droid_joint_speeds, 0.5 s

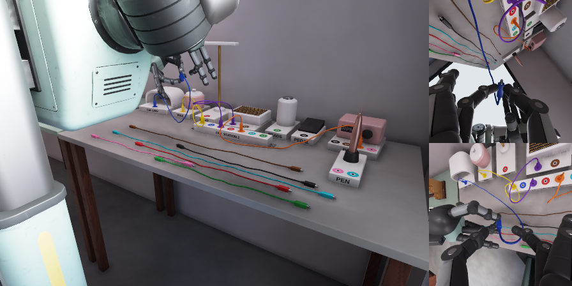R joints 123 26 -102 124 -53 2 -75, 469 55 1065, 30 43 -85, 5 -90 -44, 40, tips 0 -30 145, 23 102 129, 0 28 147, -23 103 129. L joints 96 67 -103 117 -28 33 -63, 483 95 1023, 1 -88 -47, 77 -29 57, 6, tips 0 13 145, 23 -79 145, 0 -11 146, -23 -89 140. Torso joints 692. Base. Camera -255 -529 1180, 77 50 -39, 54 -84 -1

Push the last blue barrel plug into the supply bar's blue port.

[0.00, 0.00, 0.00, 0.00, 0.00, 0.00, 0.00, 0.68, 0.000, 0.000, 0.000, 0.000, 0.000, 0.000, 0.000, 0.000, 0.000, 0.000, 0.000, 0.000, 0.00, 0.00, 0.00, 0.00, 0.00, 0.00, 0.00, 1.00, 0.000, 0.000, 0.000, 0.000, 0.000, 0.000, 0.000, 0.000, 0.000, 0.000, 0.000, 0.000, 0.000, 0.000, 0.000, 0.000]
